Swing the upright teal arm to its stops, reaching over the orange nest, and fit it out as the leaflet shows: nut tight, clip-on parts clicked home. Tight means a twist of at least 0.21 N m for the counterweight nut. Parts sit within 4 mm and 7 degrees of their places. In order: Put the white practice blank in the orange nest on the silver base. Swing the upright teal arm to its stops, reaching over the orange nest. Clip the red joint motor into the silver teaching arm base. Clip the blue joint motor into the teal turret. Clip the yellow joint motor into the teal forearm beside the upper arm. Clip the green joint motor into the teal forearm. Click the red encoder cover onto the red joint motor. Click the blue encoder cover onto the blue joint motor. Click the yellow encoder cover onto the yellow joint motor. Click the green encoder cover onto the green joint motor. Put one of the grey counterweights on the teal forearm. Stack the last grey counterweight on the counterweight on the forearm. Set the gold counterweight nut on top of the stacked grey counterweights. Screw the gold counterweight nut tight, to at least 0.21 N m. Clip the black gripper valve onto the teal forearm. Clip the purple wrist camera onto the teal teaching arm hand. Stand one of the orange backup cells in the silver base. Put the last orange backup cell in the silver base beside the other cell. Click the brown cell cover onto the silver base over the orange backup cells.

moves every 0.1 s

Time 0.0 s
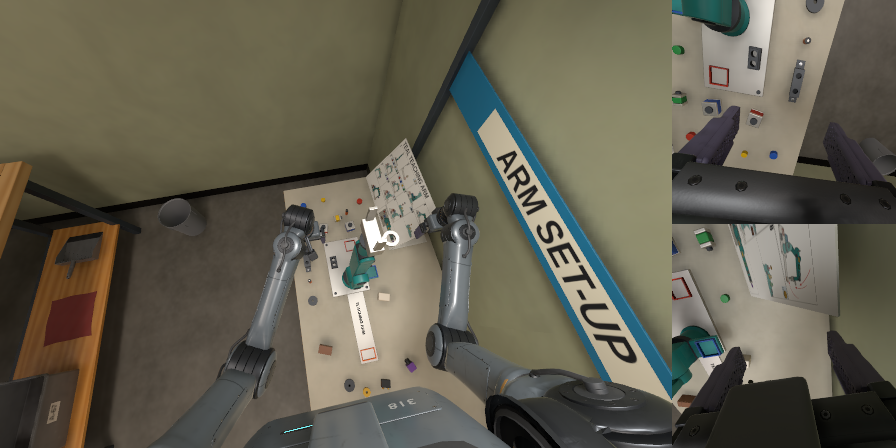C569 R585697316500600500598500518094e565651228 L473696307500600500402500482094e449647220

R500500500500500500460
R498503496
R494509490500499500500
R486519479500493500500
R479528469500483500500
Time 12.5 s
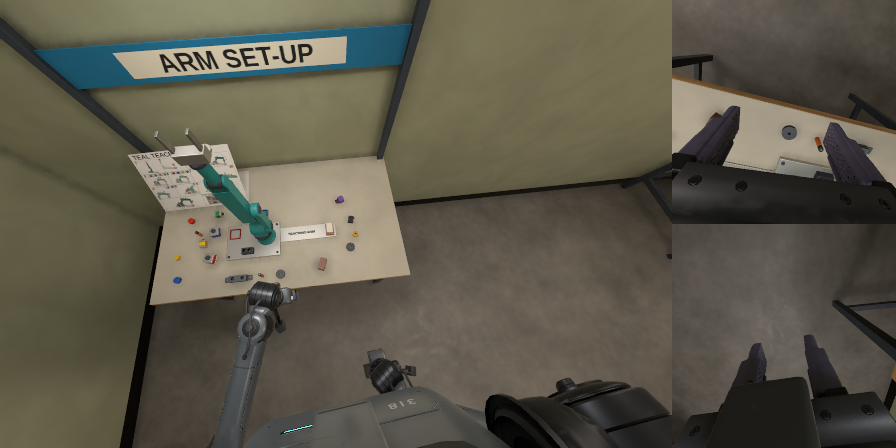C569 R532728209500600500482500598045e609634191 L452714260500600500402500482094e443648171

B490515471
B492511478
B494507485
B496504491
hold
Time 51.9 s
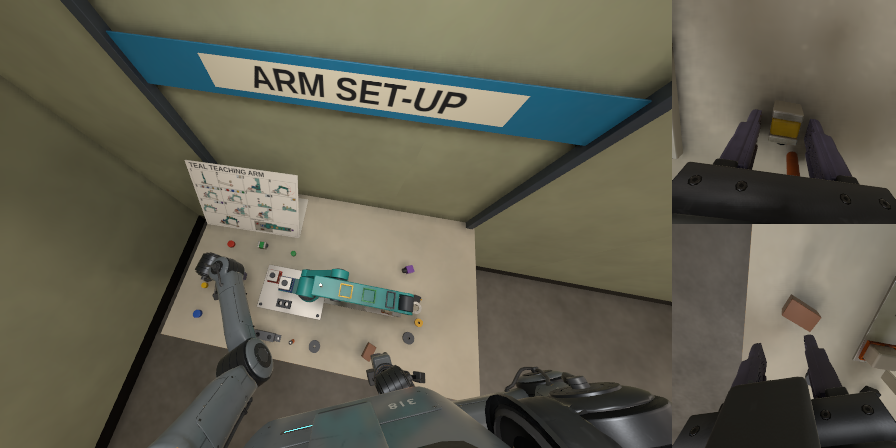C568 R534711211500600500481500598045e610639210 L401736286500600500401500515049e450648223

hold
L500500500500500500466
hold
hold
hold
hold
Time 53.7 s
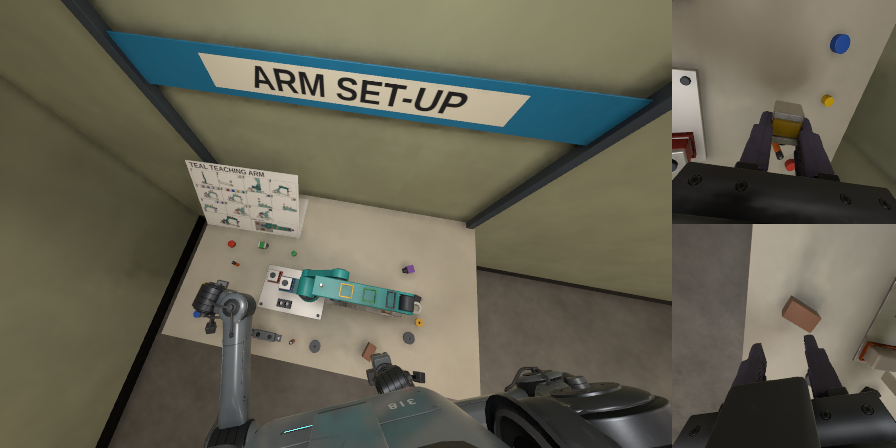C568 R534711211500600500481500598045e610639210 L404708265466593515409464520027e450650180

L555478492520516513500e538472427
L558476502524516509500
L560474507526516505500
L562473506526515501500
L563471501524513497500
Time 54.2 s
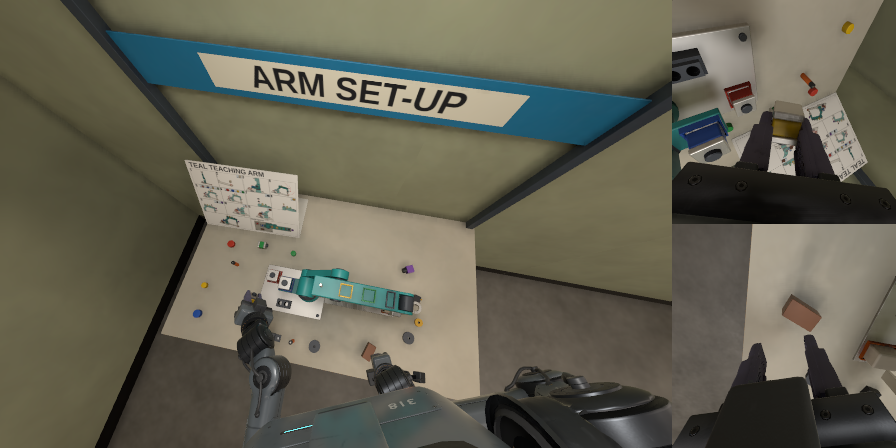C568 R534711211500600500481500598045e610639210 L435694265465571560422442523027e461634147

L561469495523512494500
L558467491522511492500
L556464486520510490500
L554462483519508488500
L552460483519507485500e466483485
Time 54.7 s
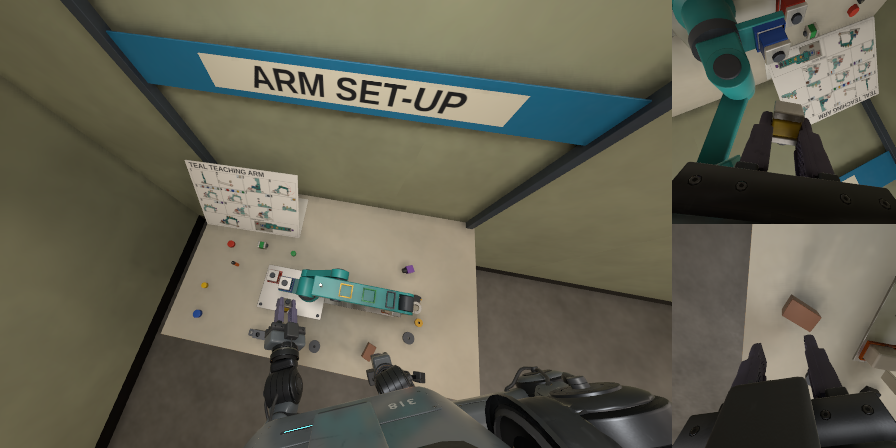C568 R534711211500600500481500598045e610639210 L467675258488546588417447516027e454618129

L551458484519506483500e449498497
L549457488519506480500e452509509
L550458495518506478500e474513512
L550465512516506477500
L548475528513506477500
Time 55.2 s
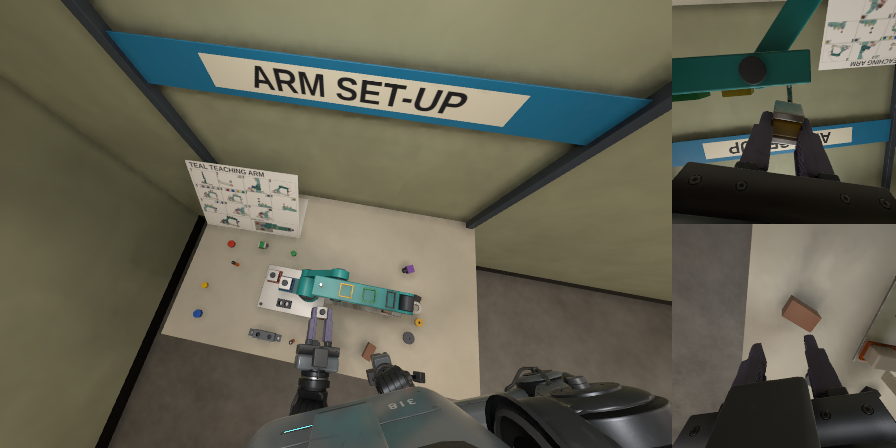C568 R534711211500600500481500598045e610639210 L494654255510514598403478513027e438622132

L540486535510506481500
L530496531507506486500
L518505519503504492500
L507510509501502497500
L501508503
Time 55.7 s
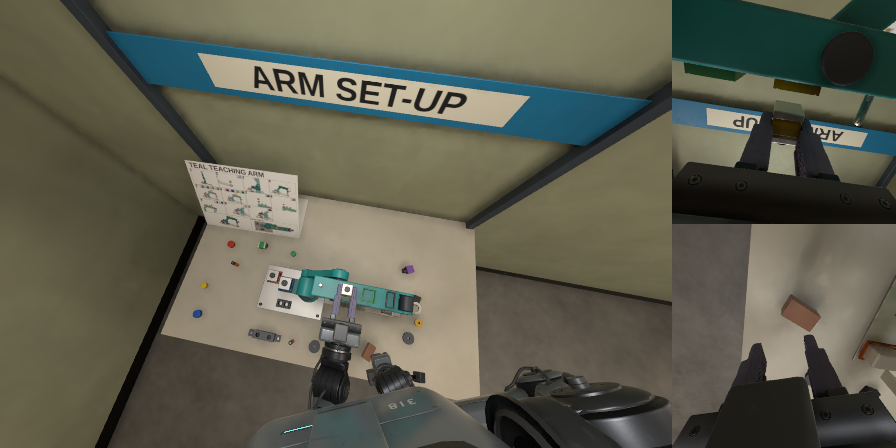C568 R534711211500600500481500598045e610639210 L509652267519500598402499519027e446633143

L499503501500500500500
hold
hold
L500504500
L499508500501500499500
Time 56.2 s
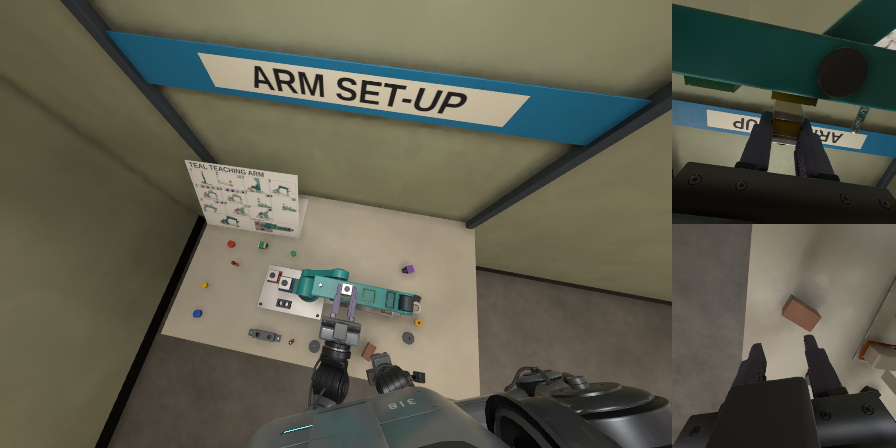C568 R534711211500600500481500598045e610639210 L508654268519500598402500519027e446633144

L499508500
L500507500
L500507500
L500507500
L500504500
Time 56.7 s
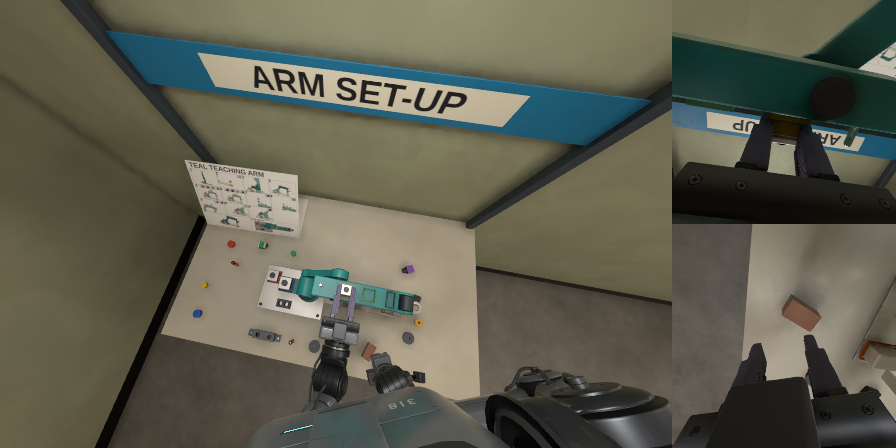C568 R534711211500600500481500598045e610639210 L508658268519499598402500519027e446634145

hold
hold
L500501500
L500503500
L500504501
L500507501499500500500
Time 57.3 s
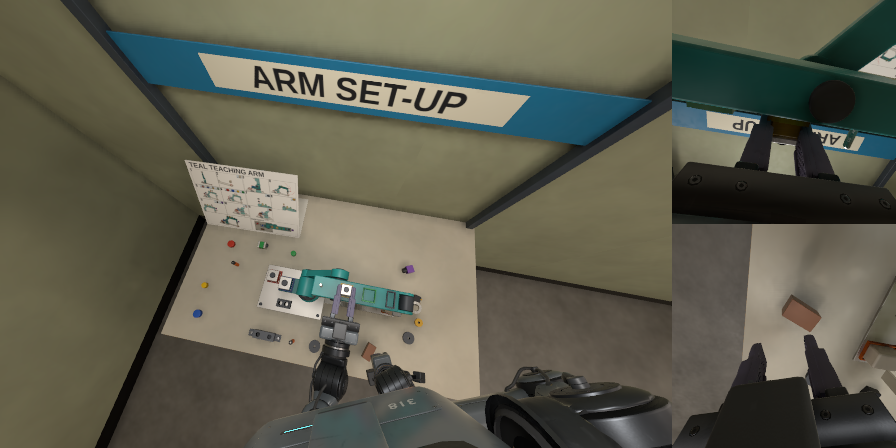C568 R534711211500600500481500598045e610639210 L508658268519498598402501519027e446634145

L500510501498500501500
L500512501
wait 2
L500507501498500501500
L500504501
L500502501499500500500
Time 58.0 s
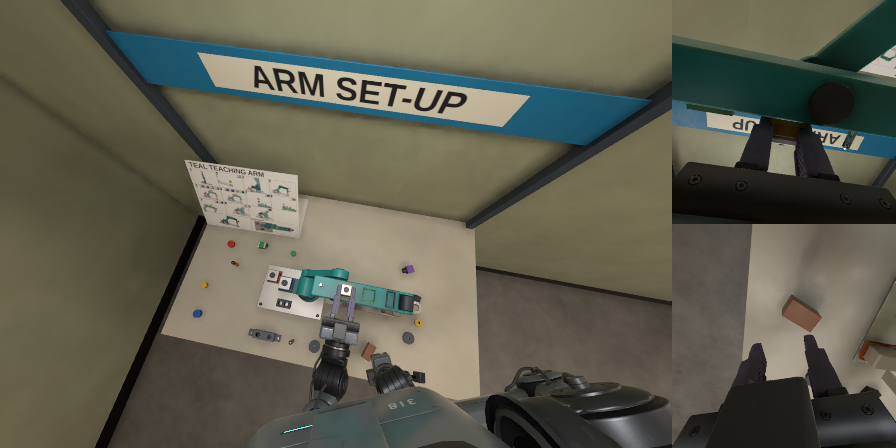C568 R534711211500600500481500598045e610639210 L508658268519498598402500519027e446635145

L500501501
L500500501
L500499501
hold
hold
hold
L500499501499500500514
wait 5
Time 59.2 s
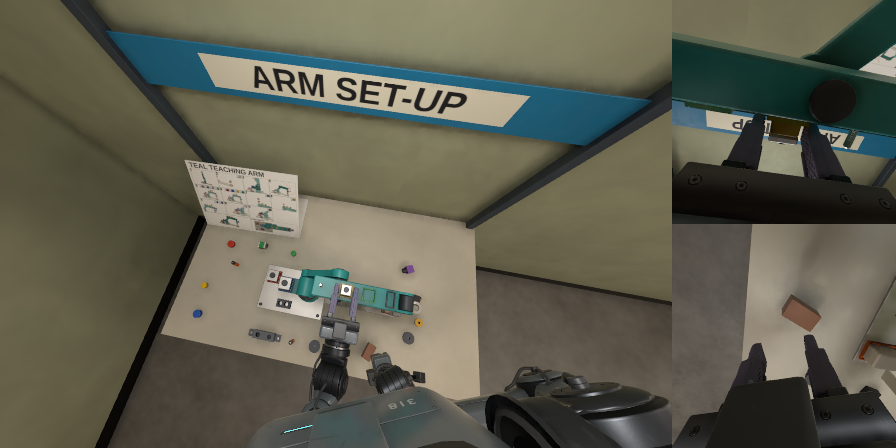C568 R534711211500600500481500598045e610639210 L508658268519498598402500519041e446635145

L500501499
hold
L500498495
L498494488
L496491481499501500509
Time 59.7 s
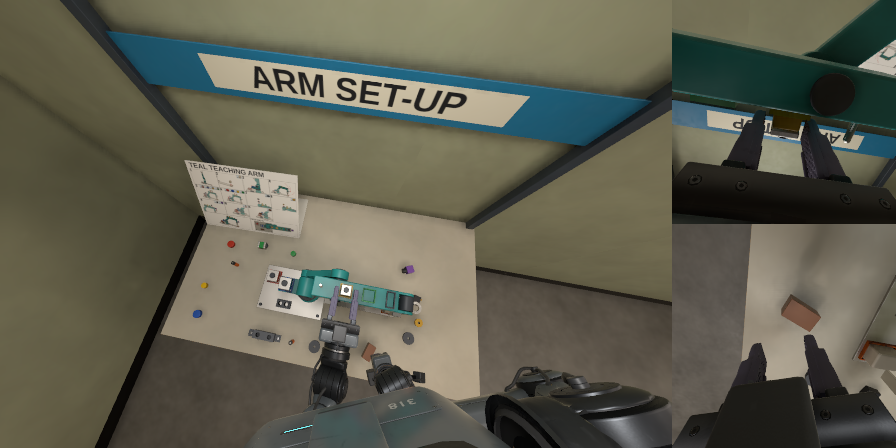C568 R534711211500600500481500598045e610639210 L508657265519499598402500519041e445633143

L493490475498503498500
L489500475493510495500
L485516480487518491500
L480528485482523489500
L478534488478525490500
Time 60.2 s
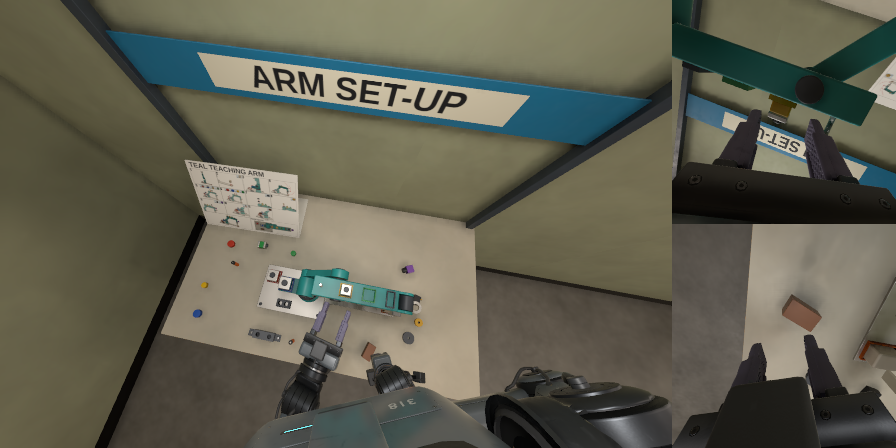C568 R534711211500600500481500598045e610639210 L501661254543513589410518541050e421625140

L472538492474521493500
L464540498472514497500
L457538507471503501500
L452534520471490506500
L451530530473481508500
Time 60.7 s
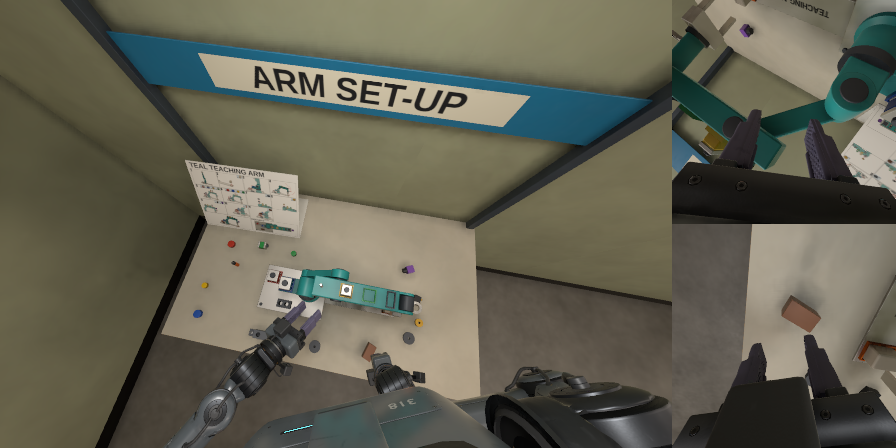C568 R534711211500600500481500598045e610639210 L480682256555552565417543536050e396621154

L452527536475478509500
L454526540477478509500
L455525542478478509500
L457524542480478510500
L458524543482477511500
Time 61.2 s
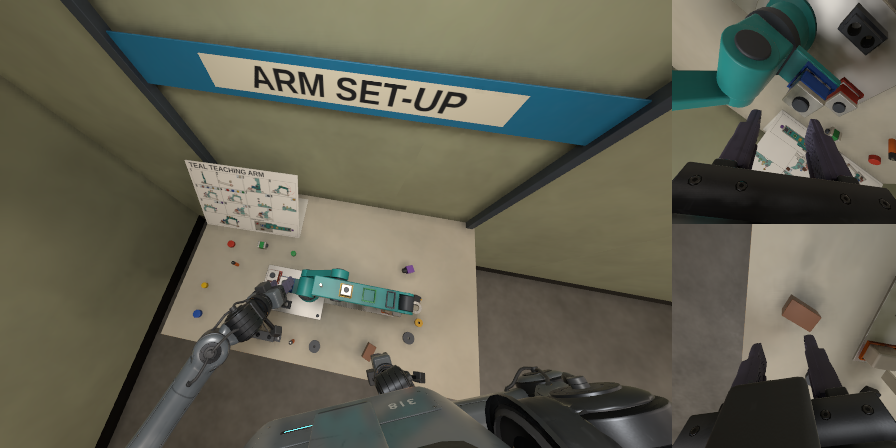C568 R534711211500600500481500598045e610639210 L455696277518584552407532481050e400635173

L460524543485475512500
L462523544488473513500e522520556
L466523543491470514500e506507564
L470521540496468516500
L474519535500468518500
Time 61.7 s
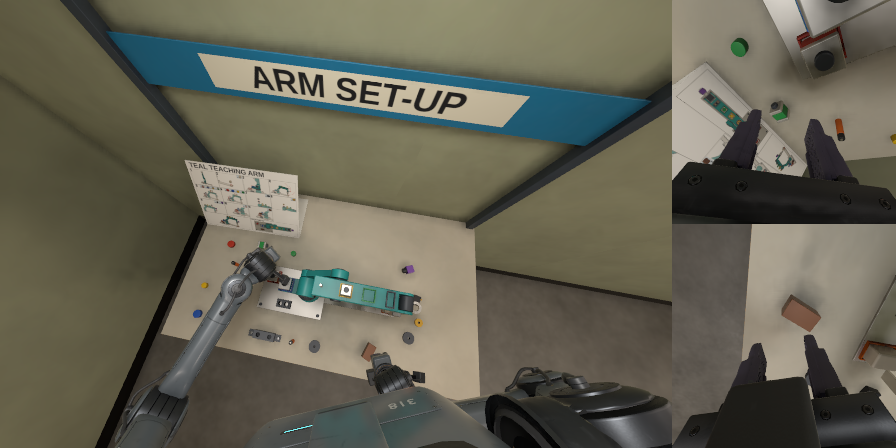C568 R534711211500600500481500598045e610639209 L435709301473591532428503431050e408643205

L477518530503468518500
L481517527506469517500
L484518524507470516500
L488519519508474513500
L493520513507482509500
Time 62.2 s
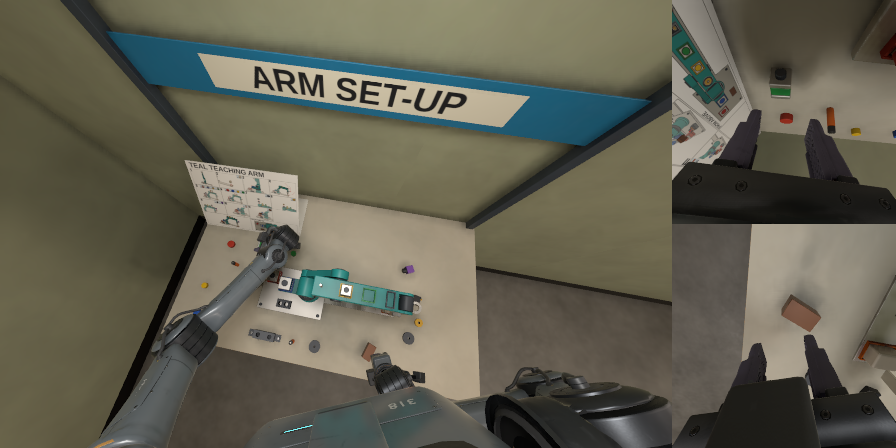C568 R534711211500600500481500598045e610639209 L425718316435575512478497402050e422638238

L497519506504489506500
L499514501
L500508500
hold
L500502499
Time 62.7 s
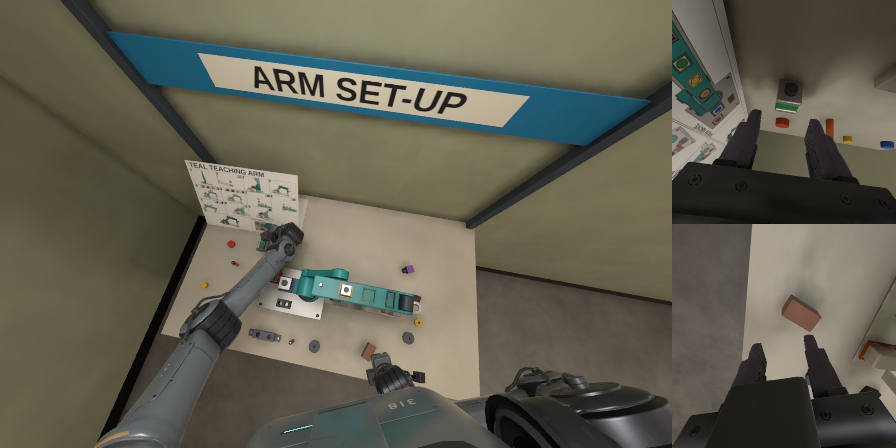C568 R534711211500600500481500598045e610639209 L423724318430571508488499401050e433637243

hold
hold
hold
L500506499
L500512499
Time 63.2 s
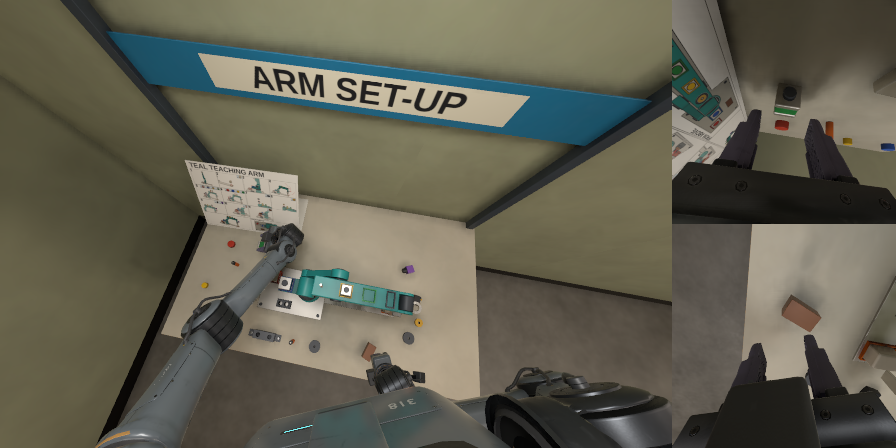C568 R534711211500600500481500598045e610639209 L423726318430571508488499401050e434637243

L501517500501501500500
L500518501
L500515500
L501509500
L500504500
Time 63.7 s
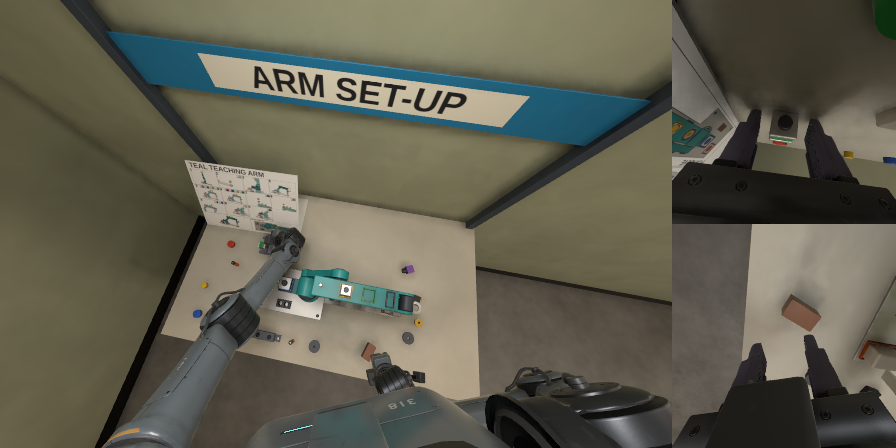C568 R534711211500600500481500598045e610639209 L424734317430571509487500401050e443636247

hold
hold
L501500500500500500465
hold
hold
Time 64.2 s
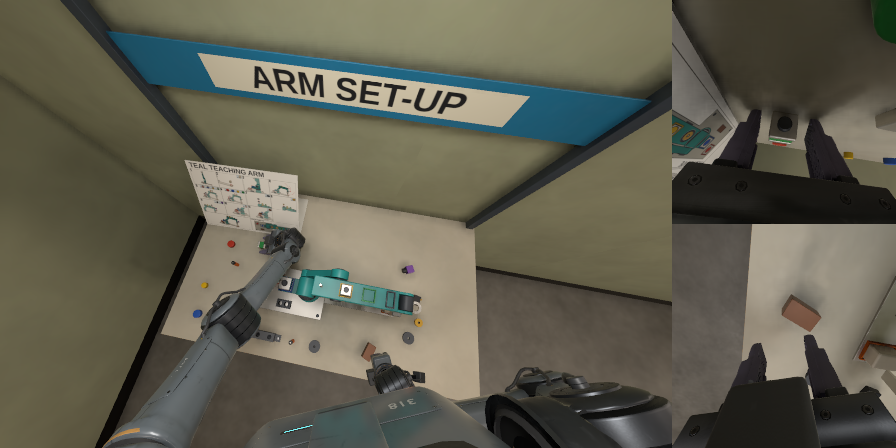C568 R534711211500600500481500598045e610639209 L424734317430571510487500401050e444636247

hold
hold
hold
hold
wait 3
L499493502
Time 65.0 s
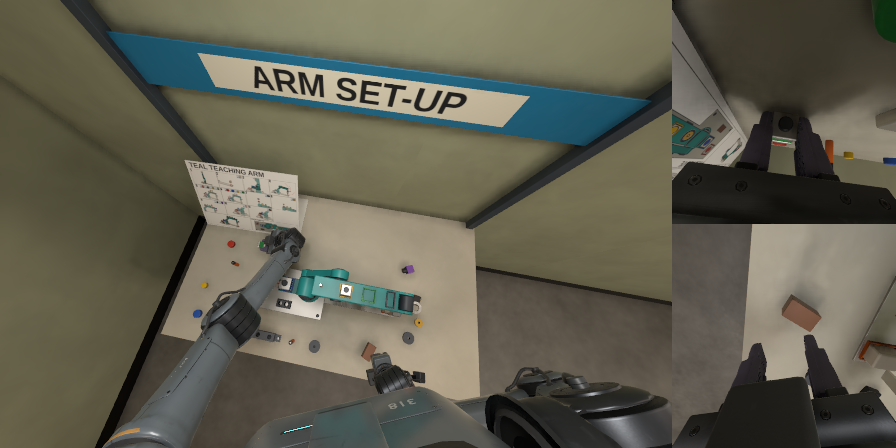C568 R534711211500600500481500598045e610639209 L424734317430571509487500401027e444636247

L500484505500501500500
L503471507498506499500
L509461509495512498500
L517459514491521497500
L524462520488531497500
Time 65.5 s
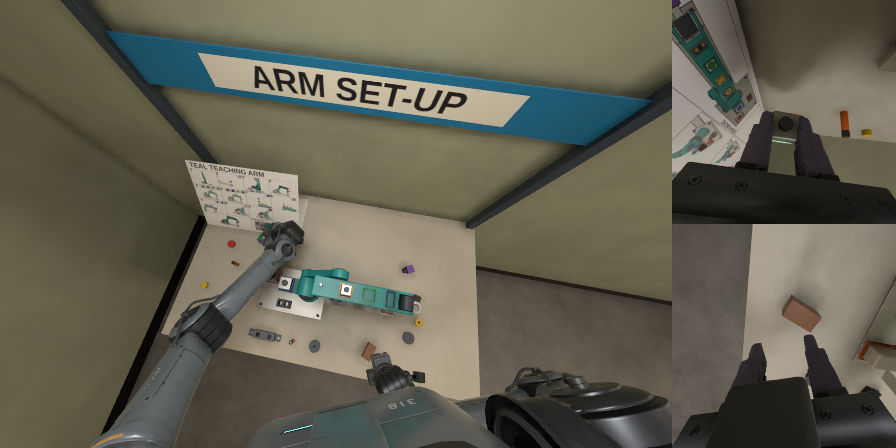C568 R534711211500600500481500598045e611639209 L428717322435574517468494405027e426636242

L528465521488536499500
L528467520489536500500
L528467518491536502500
L528465516493537504500
L528463513494537506500
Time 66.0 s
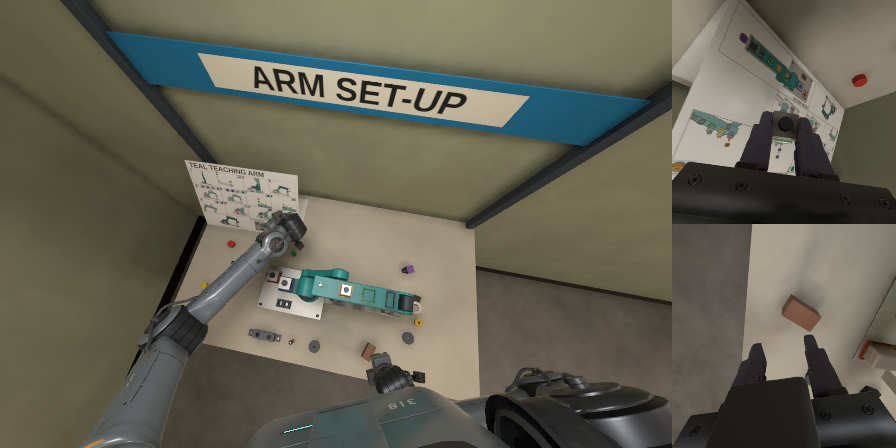C568 R534711211500600500481500598045e610639209 L444698332454578542416477451027e415633240

L528462511495537507500
L528463509497537508500
L529464507498536510500
L529466505499535512500
L531468503501535512500e487481513
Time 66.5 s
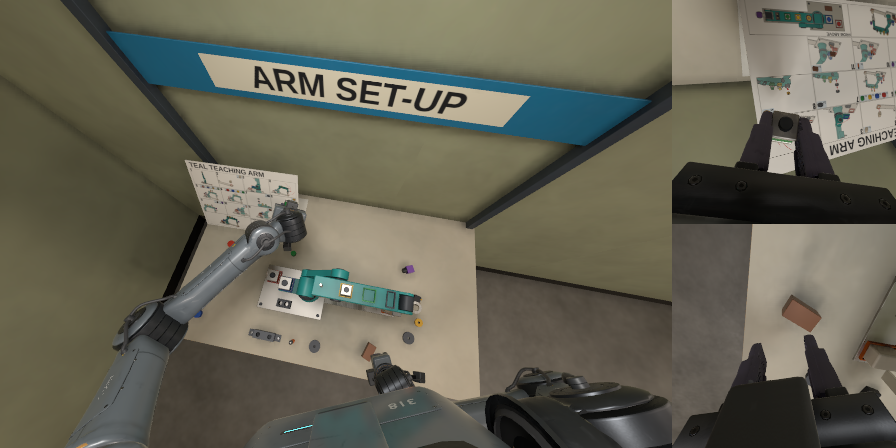C568 R534711211500600500481500598045e611639209 L460678337477575562410459516027e407627242

L532471501502535513500e486477516
L533474500502535514500e489476517
L535477499503535514500
L536480498504534514500
L536483495505534515500
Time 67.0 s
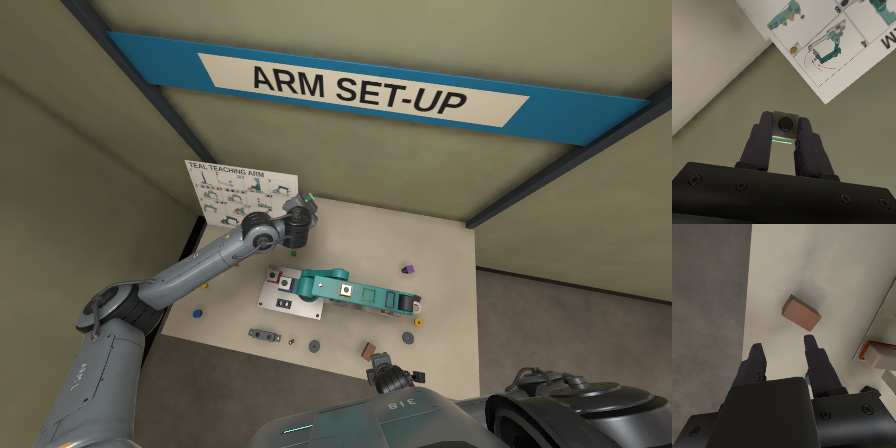C568 R534711211500600500481500598045e610639209 L478664336504569572453437562027e401613252

L536484493506534515500
L535484491507533515500
L535485488508533515500
L534486485508533516500
L533487483509533516500e502475514
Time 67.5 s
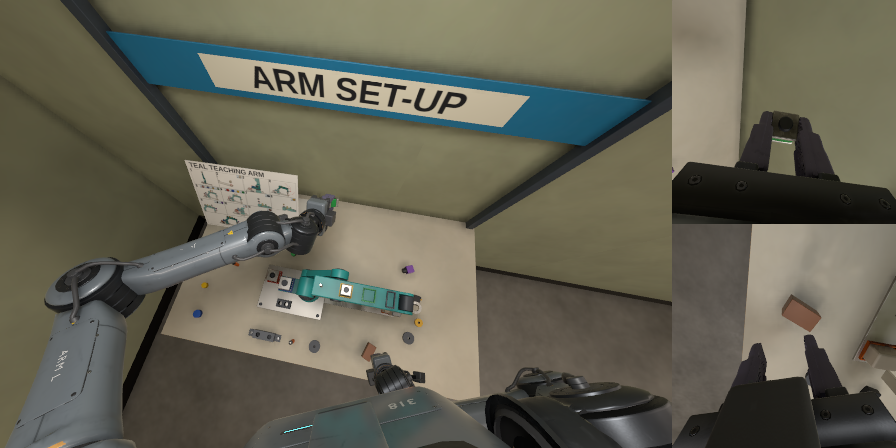C568 R534711211500600500481500598045e610639209 L498656330530564570517424562027e400600260

L531489481511533515500e501476512
L530489478511533514500
L528490476512533514500
L526491474513533514500
L524493472513533514500
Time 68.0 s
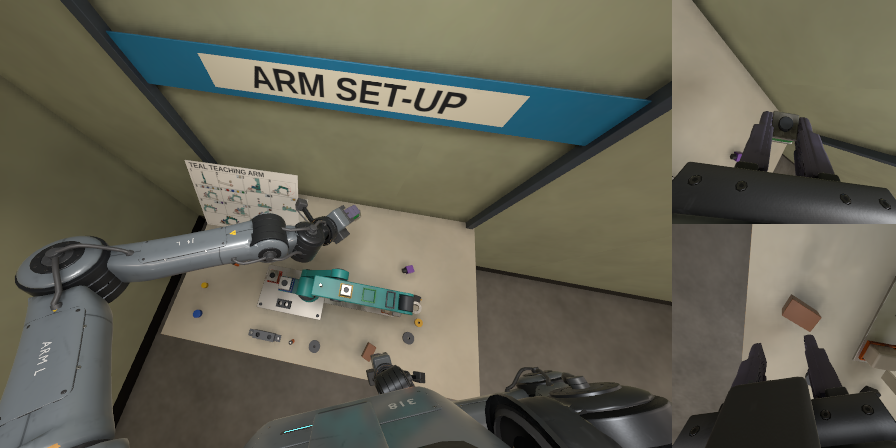C568 R534711211500600500481500598045e610639209 L514651318554562557566427517027e402589266

L521493470514533513500e504479508
L519494468515533512500
L517495467515532511500
L515497466515532511500
L512497465515533510500
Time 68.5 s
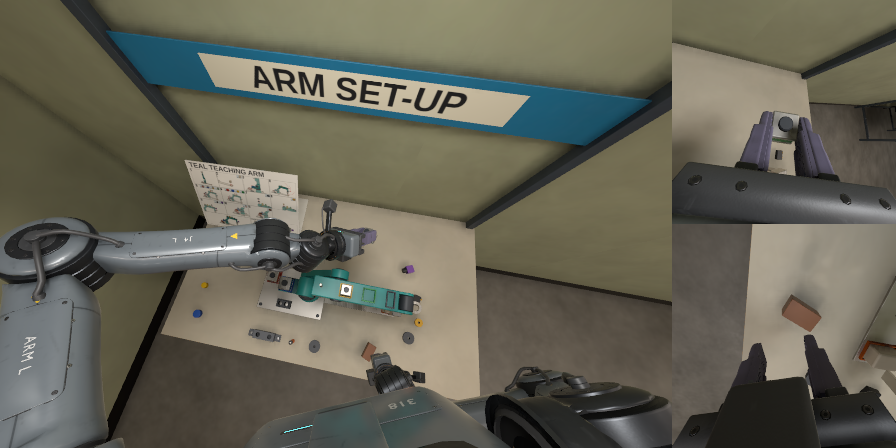C568 R534711211500600500481500598045e610639210 L524648300569563536572448454027e404579270

L509498463515534509500
L506499463516534508500e506481505
L504500462516534507500
L501500462515533506500
L498502460515534505500
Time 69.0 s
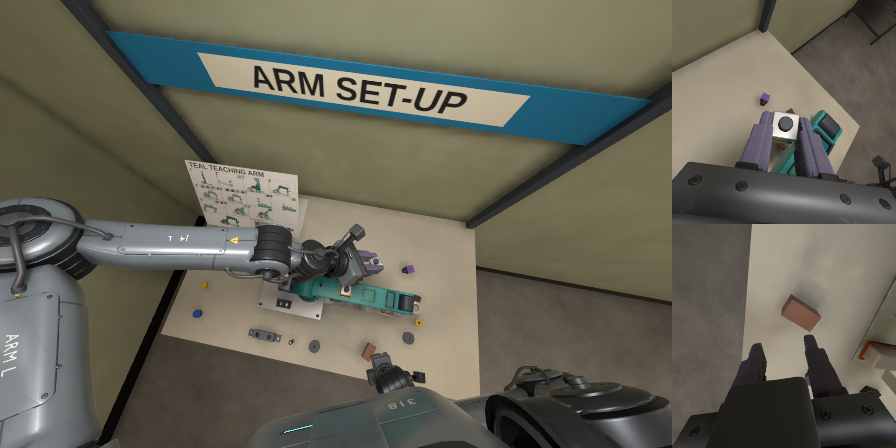C568 R534711211500600500481500598045e610639210 L527647279574567509531478407027e407569272

L495504462515533504500
L493507467512529503500e508487504
L493509473509524502500
L496511483506516501500
L498511492503507501500
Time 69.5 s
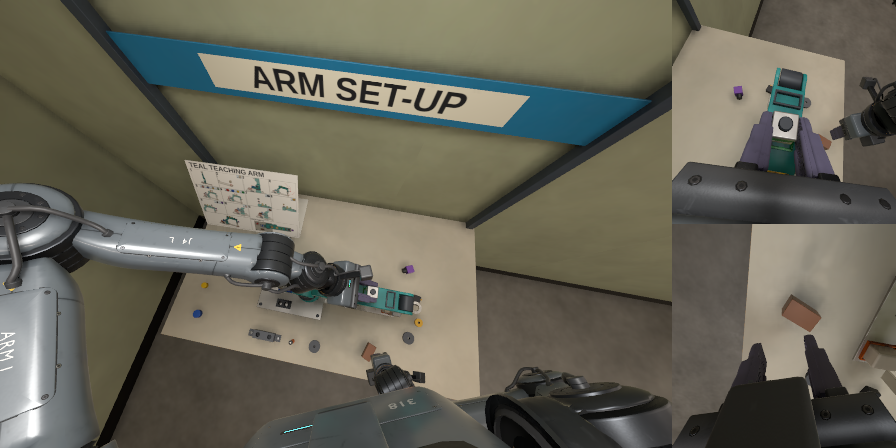C568 R534711211500600500481500598045e610639209 L524652263569571487483499401027e410565274

L499507498501502500500
hold
hold
hold
L500503501
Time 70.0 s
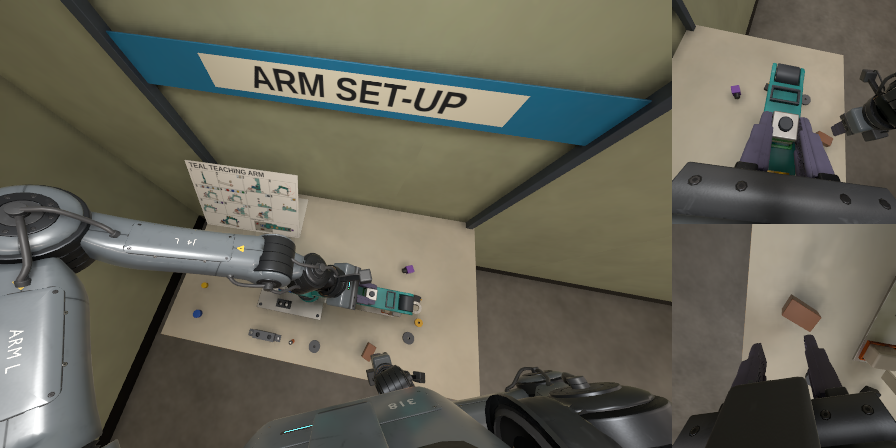C568 R534711211500600500481500598045e610639210 L524654262569571487481500402027e410566274

L500507501
L500508500
L500507500
L500507500
L500507500
